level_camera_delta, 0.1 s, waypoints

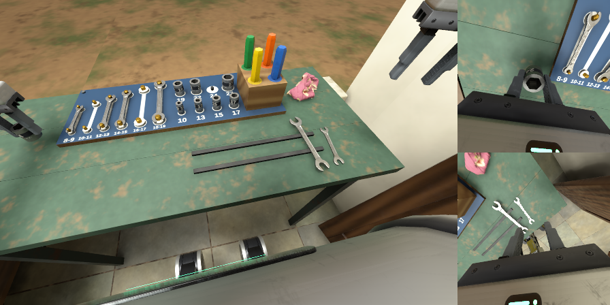R 339 173 297, 0 100 0, 95 0 -32, 43. L -526 329 299, 0 100 0, 98 0 18, 37. Base. Head -12 55. Camera 389, 0 82 57, 100 0 0

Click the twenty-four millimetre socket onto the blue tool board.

R500500500 L542479524499498500490 B500500500 E500499
